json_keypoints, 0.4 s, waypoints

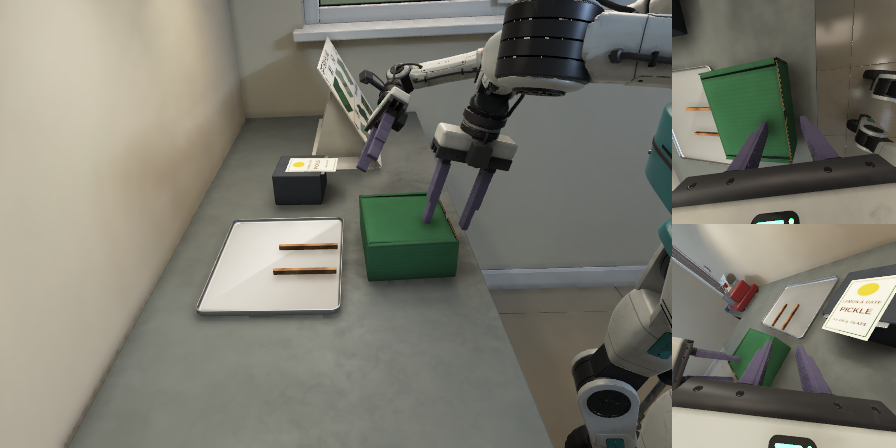R 621 -220 109, 15 88 -44, 52 -45 -72, 44. L 443 -47 76, 25 7 -97, -93 -27 -26, 60. Base. Camera 433 732 523, 23 -83 -51, -97 -24 -5
{"right": {"points": [602.4, -325.8, 161.6, 603.8, -205.2, 131.9, 637.5, -234.3, 85.3]}, "left": {"points": [413.8, -56.2, 192.0, 406.0, -57.9, 65.8, 480.4, -36.5, 86.3]}, "base": [0.0, 0.0, 0.000]}

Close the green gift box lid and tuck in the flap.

{"right": {"points": [599.9, -350.6, 147.7, 647.7, -236.6, 134.8, 652.1, -263.3, 76.3]}, "left": {"points": [414.4, -56.0, 190.7, 406.1, -57.8, 64.5, 480.5, -36.5, 84.7]}}
